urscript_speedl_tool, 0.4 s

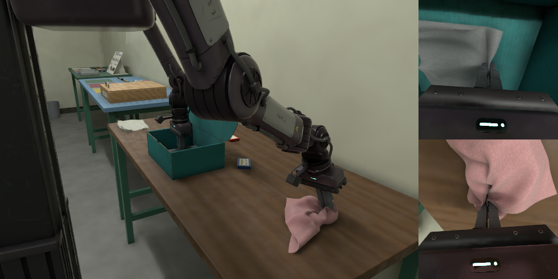R 316 417 661, 35 93 8, -59 15 80, 2. L -114 418 1066, 0 100 0, -48 0 88, 4. Base. Camera 446, 0 33 94, 100 0 0

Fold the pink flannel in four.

speedl(in_tool([-0.002, -0.001, -0.002, 0.00, 0.00, 0.00]), a=5) # right
rq_move(217) # right
speedl(in_tool([-0.001, 0.028, -0.008, 0.00, 0.00, 0.00]), a=5) # left
rq_move(242) # left
set_base([0.000, 0.000, 0.000])
